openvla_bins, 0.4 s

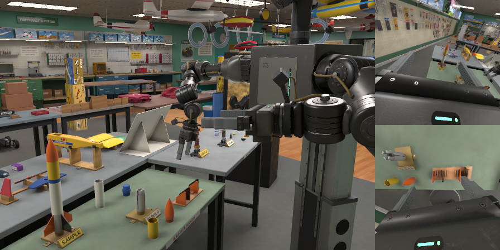R -19 136 1434, -22 96 15, 30 -8 95, 110. L 63 -14 664, -91 -2 41, 41 -16 90, 110. Base. Camera 668, 0 -98 -22

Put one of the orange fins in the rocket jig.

159 139 173 146 156 124 255 128 128 128 128 128 128 255 128 128 128
